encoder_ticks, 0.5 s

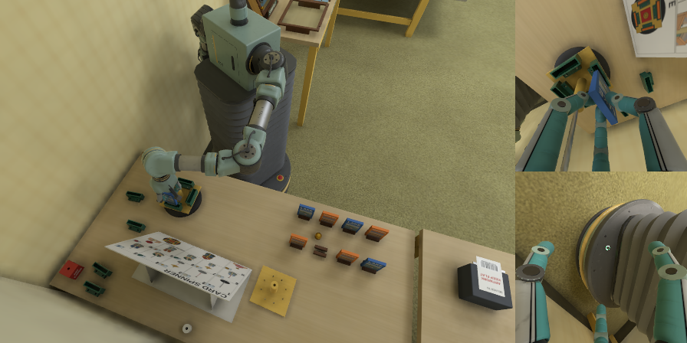R joints -20 37 -57 45 -55 32 37, -78 -314 407, -12 48 -87, 42 82 39, 142, tips 0 -82 147, 71 41 147, -71 41 147. L joints 77 38 -76 82 -130 102 42, 587 221 904, 8 -14 -99, 85 53 -1, 12, tips 0 16 146, 11 -7 145, -12 -7 145. Torso joints 363. Base. Camera 633 820 1820, -34 -41 -85, -76 65 -1
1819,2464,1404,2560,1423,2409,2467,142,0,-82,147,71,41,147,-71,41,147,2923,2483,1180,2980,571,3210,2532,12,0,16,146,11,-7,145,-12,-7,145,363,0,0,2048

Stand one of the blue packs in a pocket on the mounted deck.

1819,2464,1404,2560,1423,2410,2467,142,0,-82,147,71,41,147,-71,41,147,2904,2496,1185,2988,572,3188,2525,0,0,8,142,12,-2,144,-11,-2,144,363,0,0,2048
